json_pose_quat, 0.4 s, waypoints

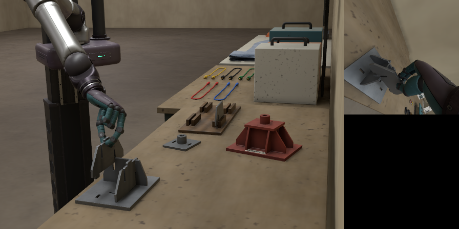R 772 -107 135, 41 -34 -84, 69 72 5, 1, tips 15 37 124, 24 53 126, 6 52 125, -10 43 56, -22 42 51. Base. Camera 1930 -482 521, -87 42 -26, 44 90 -2
{"arm": {"position": [0.772, -0.107, 0.135], "rotation": [0.267, 0.366, 0.888, -0.082], "gripper": 0.001, "thumb": [0.015, 0.037, 0.124], "index": [0.024, 0.053, 0.126], "middle": [0.006, 0.052, 0.125], "ring": [-0.010, 0.043, 0.056], "little": [-0.022, 0.042, 0.051]}, "base": [0.000, 0.000, 0.000]}

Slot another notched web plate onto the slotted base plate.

{"arm": {"position": [0.772, -0.107, 0.125], "gripper": 0.000, "thumb": [0.015, 0.055, 0.118], "index": [0.022, 0.044, 0.123], "middle": [0.005, 0.043, 0.120], "ring": [-0.010, 0.042, 0.056], "little": [-0.021, 0.041, 0.051]}}
